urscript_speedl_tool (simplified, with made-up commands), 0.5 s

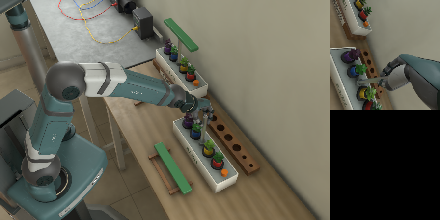R 148 947 749, 25 95 -20, 68 -2 73, 8, tips 16 35 124, 21 58 125, 4 58 125. Base. Camera 1154, 0 76 65, 100 0 0

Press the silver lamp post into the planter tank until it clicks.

speedl(in_tool([0.003, 0.000, 0.012, 0.00, 0.00, 0.00]), a=5)
rq_move(255)
set_thumb([-0.003, 0.000, 0.000])
set_index([0.000, 0.000, 0.000])
set_middle([0.000, 0.000, 0.000])
set_base([0.000, 0.000, 0.000])
